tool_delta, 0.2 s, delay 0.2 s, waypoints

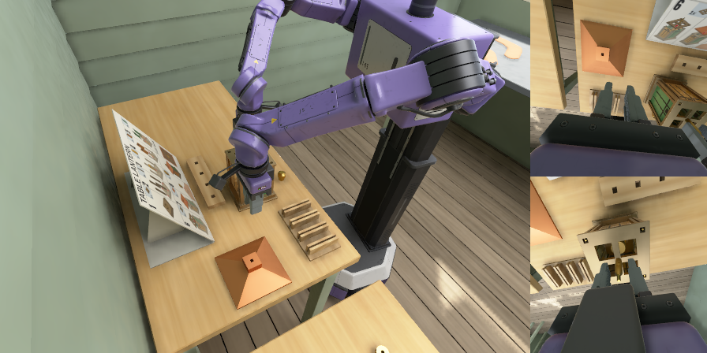R -32 611 708, 0 100 0, -44 0 90, 34. L -16 584 470, 0 100 0, -43 0 90, 24. Base. Camera 806, 2 72 69, 100 -2 0

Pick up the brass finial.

R445501476501499500500 L500500500500500499500 B499500501
